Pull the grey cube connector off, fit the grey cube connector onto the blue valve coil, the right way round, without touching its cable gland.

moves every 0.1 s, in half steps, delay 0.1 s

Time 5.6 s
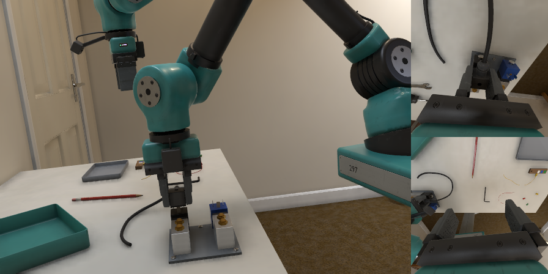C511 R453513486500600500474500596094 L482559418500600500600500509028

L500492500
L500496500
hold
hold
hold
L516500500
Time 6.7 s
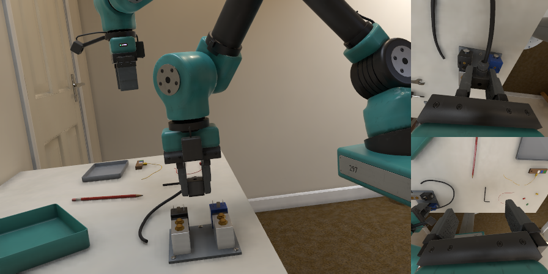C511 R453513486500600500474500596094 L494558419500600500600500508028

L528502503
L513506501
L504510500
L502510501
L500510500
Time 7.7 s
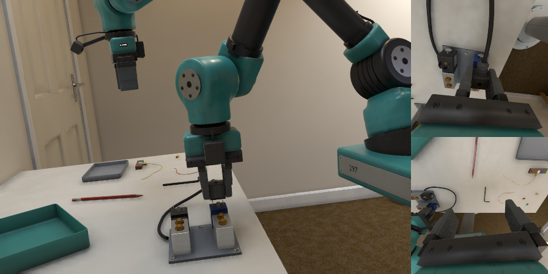C511 R453513486500600500474500596094 L500560420500600500600500508028

L500502500
L500504500
L500506500
L500506500
L500508500
L500510500
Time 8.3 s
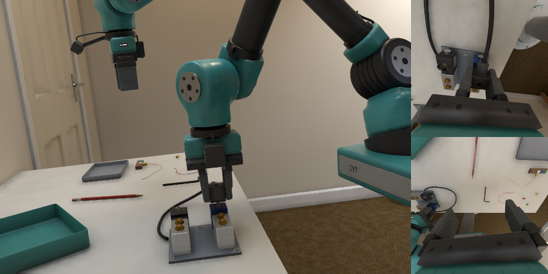C511 R453513486500600500474500596094 L500562420500600500600500508028

L500512500
L500518500
L500522500
L500526500
L500526500500500500500
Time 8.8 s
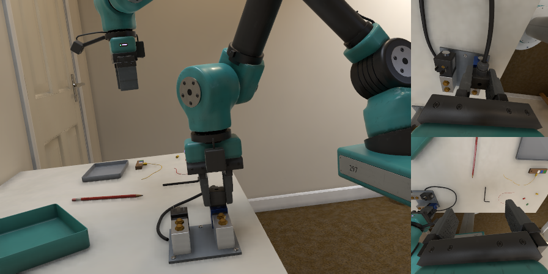C511 R453513486500600500474500596094 L500564420500600500600500509028

L500524500
hold
L500520500
L500514500
L500506500
L500500500
L500496500
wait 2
L500496500500500500516
hold
L500496500
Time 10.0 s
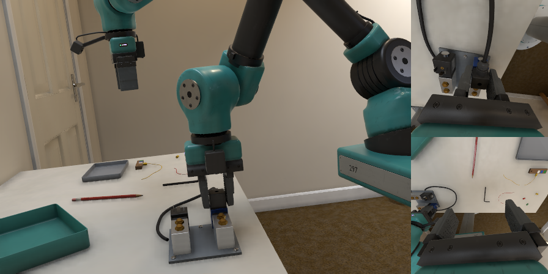C511 R453513486500600500474500596094 L500564420500600500600500509035

hold
L500490500500500500516
L500474500
L500450500500500500540
L500428500500500500534
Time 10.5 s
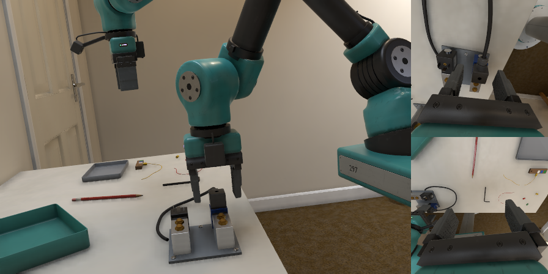C511 R453513486500600500474500596094 L500560420500600500600500509064

L500416500
L500412500
L500428500
L500454500
L500474500
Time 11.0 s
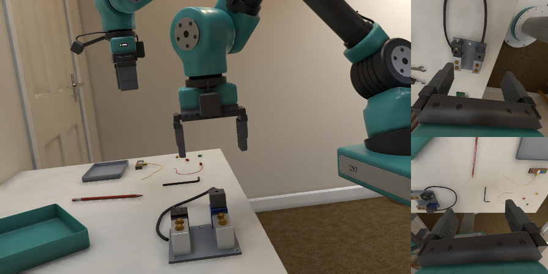C511 R453513486500600500474500596094 L499540420500600500600500509094

hold
hold
hold
hold
hold
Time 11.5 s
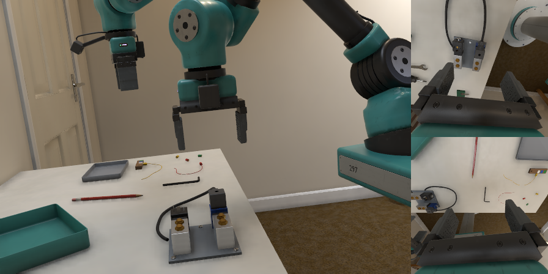C511 R453513486500600500474500596094 L500538420500600500600500509094

hold
hold
hold
hold
hold
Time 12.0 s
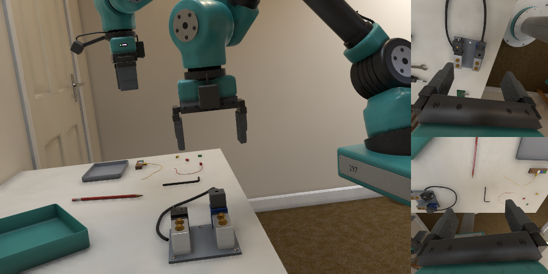C511 R453513486500600500474500596094 L500538420500600500600500509094

done
